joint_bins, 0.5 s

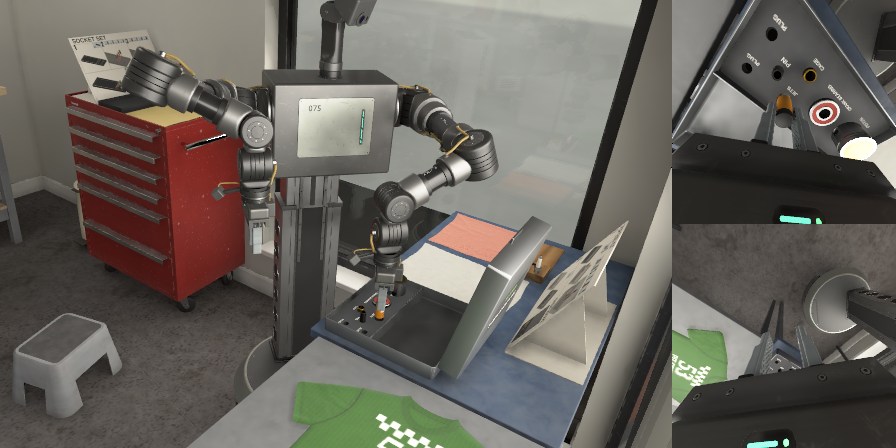R joints 123 38 -126 135 -62 8 90, 399 -268 233, 0 0 -100, -100 0 0, 34. L joints 90 4 -114 94 -66 -1 69, 476 44 75, 0 0 -100, -93 36 0, 22. Torso joints 782. Base. Camera 1596 -469 916, -84 28 -45, 29 96 7

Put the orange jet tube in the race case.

128 128 128 128 128 128 128 78 124 127 126 124 130 125 125 38 128 128 128 128
